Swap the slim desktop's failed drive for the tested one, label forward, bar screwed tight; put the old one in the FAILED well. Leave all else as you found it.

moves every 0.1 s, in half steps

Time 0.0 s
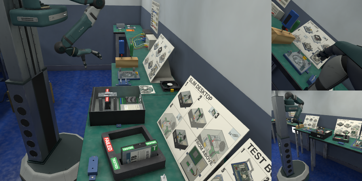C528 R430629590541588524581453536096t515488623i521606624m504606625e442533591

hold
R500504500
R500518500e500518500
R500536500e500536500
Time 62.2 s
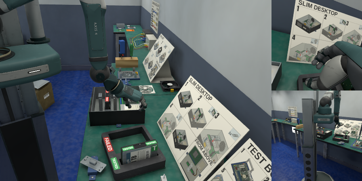C528 R500626446511592537597499475034t515522624i524571625m507572625e455491427

R425502586508484500500
R422502584508484500500
R422502583508482500500
R422504583508482500500
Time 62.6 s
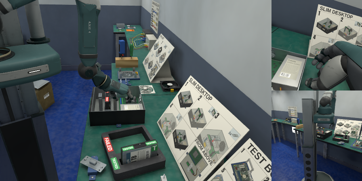C528 R486626461507590542599499485035t515522624i523572625m507572625e452492439

R422508583508480500500
R423514580509480502500
R432522575509482502500
R444528566509486502500
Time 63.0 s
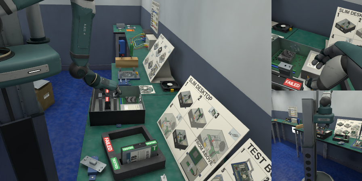C528 R470629478500588548600500500035t515522624i523572625m507572625e448496452

R462526550506488500500
R478518531
R489508513
hold
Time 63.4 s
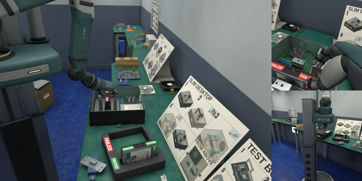C528 R466632483498587550600500504035t515522624i523572625m507572625e447501459

R499498502500500500500
hold
R499508504
R498526515500496500500
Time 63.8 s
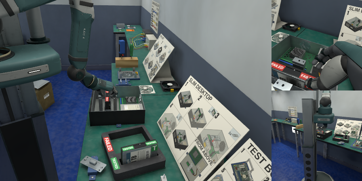C528 R466633484498587550600500504035t515522624i523572625m507572625e447501459

R498542523500494500500
R499544525
R498540521500496500500
R497532518500496500500
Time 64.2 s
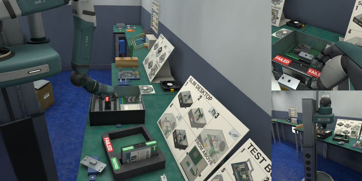C528 R465642489496587550600500508035t515522624i523572625m507572625e447510463

R497524513
R500512506500498500500
hold
hold
hold
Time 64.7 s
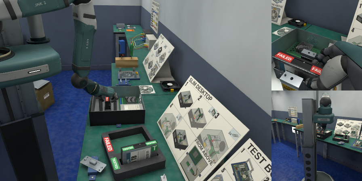C528 R465644490495587550600500509035t515522624i523572625m507572625e447513465

hold
R502500499t500510500i500491500m500491500
Rt500504499i500499500m500498500
Rt501513497i500495499m500494498
Rt500499500i500495500m500495500
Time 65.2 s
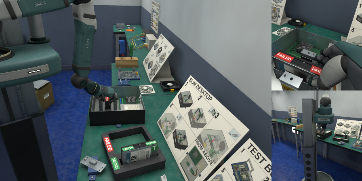C528 R465644490495587550600500509025t515528624i523568625m507568625e447513465

Ri500496500m500496500
Rt500502500i500499500m500499500
R500500500500500500500t502517496i499498499m499497498
Rt503526491i499493497m499493496
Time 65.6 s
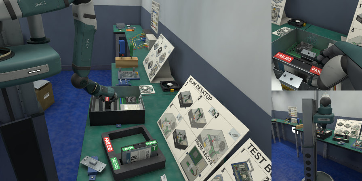C528 R465644490495587550600500509022t515529624i524565625m507565625e447513465

Rt503525491i499490497m499490496
R501498498t502524491i499486496m500487495
R501492496
R501486496
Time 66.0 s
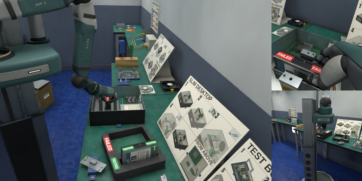C528 R466644490495587550600500509019t516531624i524565625m507565625e447513464

R501478496i498487496
R498474494
R499472496
R499474498502502499500
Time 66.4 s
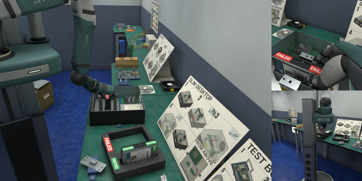C528 R465640489496587549600500509019t516531624i524565625m507565625e447508463

hold
R499492498500500500500
R499496498
hold
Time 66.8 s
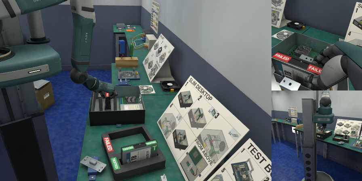C528 R466638489496587550600500508019t516531624i524565625m507565625e446506463

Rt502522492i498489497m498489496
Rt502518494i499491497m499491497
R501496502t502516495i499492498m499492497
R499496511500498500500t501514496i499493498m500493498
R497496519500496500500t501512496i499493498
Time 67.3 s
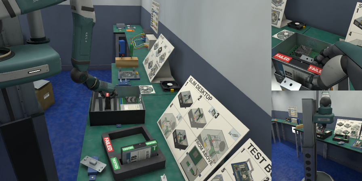C528 R465638490495587549600501509020t514531624i523566625m507566625e446506463

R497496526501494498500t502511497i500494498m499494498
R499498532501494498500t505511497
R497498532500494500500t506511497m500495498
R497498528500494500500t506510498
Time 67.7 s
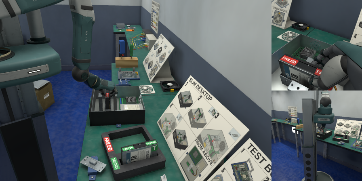C528 R465638494494587549599500512021t513530624i524566625m506565625e444506465

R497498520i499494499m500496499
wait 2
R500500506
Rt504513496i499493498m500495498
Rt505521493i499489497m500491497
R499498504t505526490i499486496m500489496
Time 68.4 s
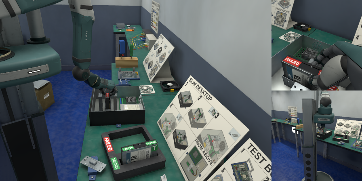C528 R465637496493587549599500514020t514530624i523566625m506565625e443505466

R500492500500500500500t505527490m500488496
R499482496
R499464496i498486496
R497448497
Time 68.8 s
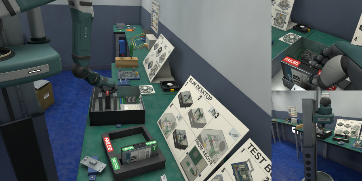C528 R465633496494587549599500513020t515530624i524566625m507564625e443502465

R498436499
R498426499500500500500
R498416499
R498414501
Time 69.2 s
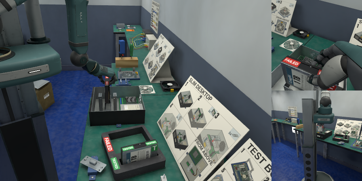C528 R465618495494587549599500513020t515530624i524566626m507564625e437488460

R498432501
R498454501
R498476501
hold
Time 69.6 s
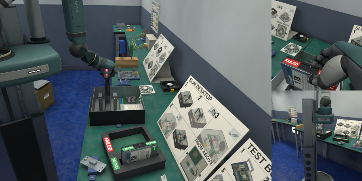C528 R465610495494587549599500513020t515530624i524566626m507564625e432479455

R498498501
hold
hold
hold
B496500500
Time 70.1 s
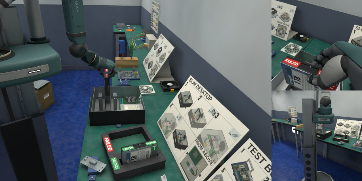C528 R465610495494587549599500513020t515530624i524566626m507564625e432479455

B485500500
B470500500
B455500500
B445500499
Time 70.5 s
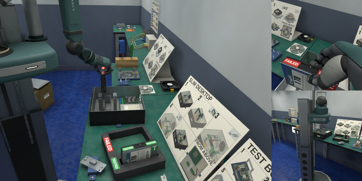C528 R458610506494587549599500513020t515530624i524566626m507564625e426479464

B441500499
B443500499
B450500499
B462500499
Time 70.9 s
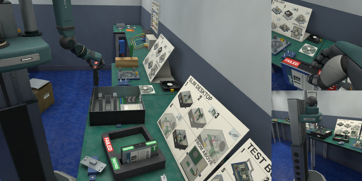C528 R446610523494587549599500513020t515530624i524566626m507564625e414479483

B479500500
B489500500
B486500500
B472500499
